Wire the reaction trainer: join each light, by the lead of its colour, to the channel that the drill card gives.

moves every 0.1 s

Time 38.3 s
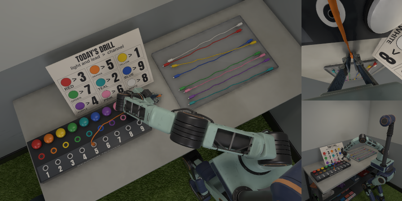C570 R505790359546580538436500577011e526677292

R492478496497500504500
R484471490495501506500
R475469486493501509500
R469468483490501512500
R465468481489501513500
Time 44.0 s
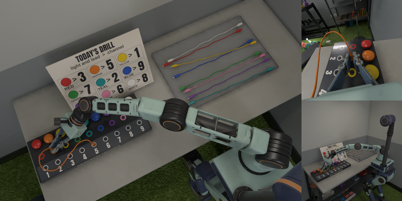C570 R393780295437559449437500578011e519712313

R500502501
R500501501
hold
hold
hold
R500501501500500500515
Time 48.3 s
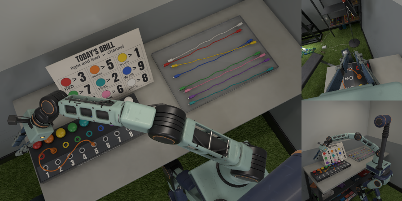C570 R378730286435567463450499587026e510670294

B500536499
B500535500
B501534500
B501532500
B500529500
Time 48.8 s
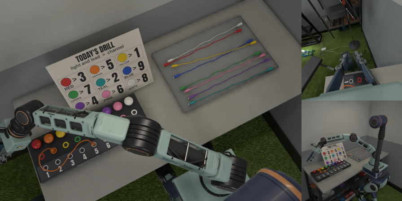C570 R361731278435567463450500587026e493670285

B500525500
B500521499
B500517499
B500512500
B500507500
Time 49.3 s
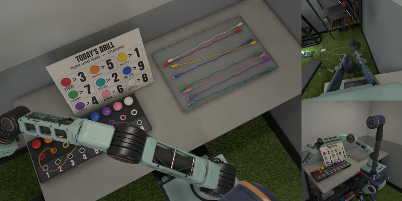C570 R353731274435567463450499587026e483670280

hold
hold
hold
hold
R504500504
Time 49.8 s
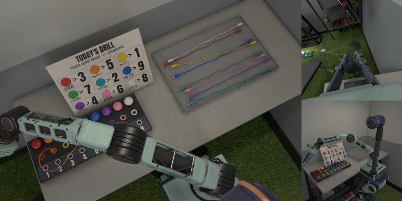C570 R353730274435567463450499587026e483670280

R510500508
R520498516
R528498523
R536498530
R540499534
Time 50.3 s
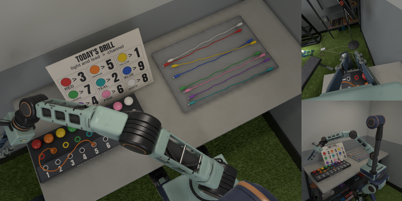C570 R367730287435567464451499587026e492661286

R541498534
R541498534
R542498534
R542498534
R541498534500499500500
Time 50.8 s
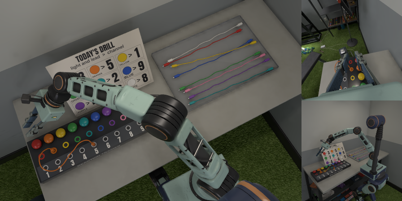C570 R390728306435566463451499587026e507652293

R541498535
R541499534
R542500534
R543504532
R544507531
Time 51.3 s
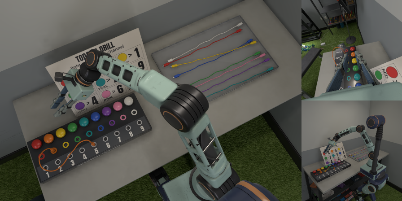C570 R412729325434566463450499587026e519648298

R544510528
R545513527
R545513526499500500500
R545514527
R545514527
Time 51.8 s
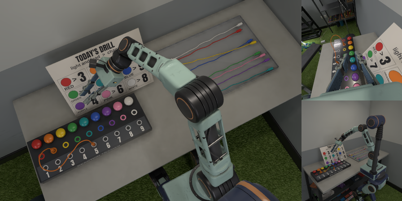C570 R437736340434565463451500587026e528647303

R545514526500500499500
R545514525
R546515526
R545514526500500500500
R544513526
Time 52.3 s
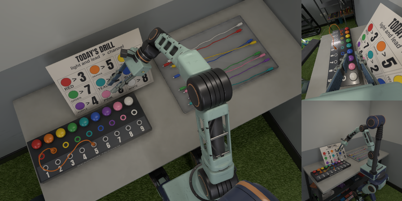C570 R462743355433565463451499587026e535650311

R545514526
R546515526
R546514527
R545514526
R544514526e511516519
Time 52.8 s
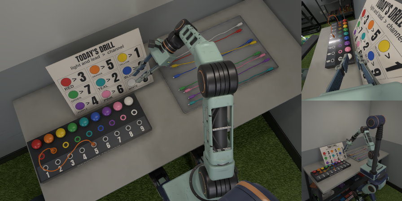C570 R486751370434565463451500587026e543656321

R545514526
R545515526500501500500
R544515526499502501500
R544516527499503502500
R543518528499504503500
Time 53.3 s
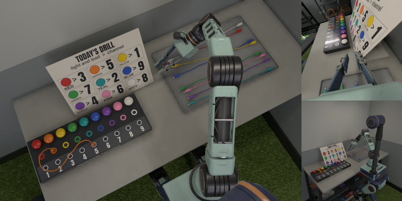C570 R511759385431563464454500589026e552669333

R542519528498505504500
R541519528498506505500
R542519528498506505500
R541519528498506505500
R540520527499505505500
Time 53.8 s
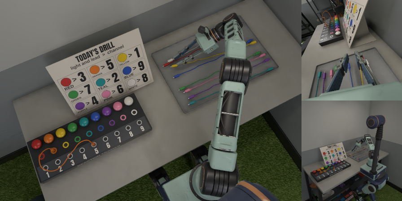C570 R533769401423555469463501593026e568691344

R536520525499505505500
R527521519499505504500
R517521513499504503500
R507517508
R500512503
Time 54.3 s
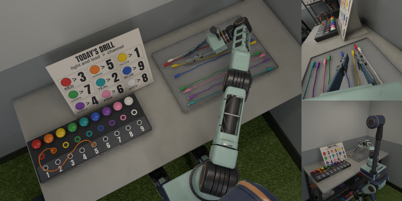C570 R544780409418550472468500595026e578719347

R498506501
hold
hold
hold
R495503498500501500497
